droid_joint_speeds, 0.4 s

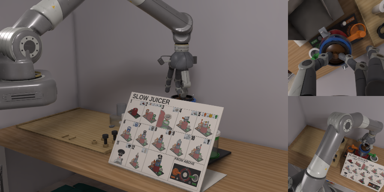R joints -30 48 -29 82 8 66 -110, 687 119 251, 0 0 -100, 7 100 0, 17, tips 0 -23 176, 30 100 175, 0 17 177, -30 95 177. Torso joints 978. Base. Camera 63 -1300 595, 30 93 -22, 95 -31 -2

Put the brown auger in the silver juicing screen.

[0.00, 0.00, 0.00, 0.00, 0.00, 0.00, 0.00, 0.80, 0.000, -0.007, 0.000, 0.000, 0.041, -0.027, 0.000, 0.022, 0.001, 0.000, 0.057, -0.034, 0.000, 0.000, 0.000, 0.000]
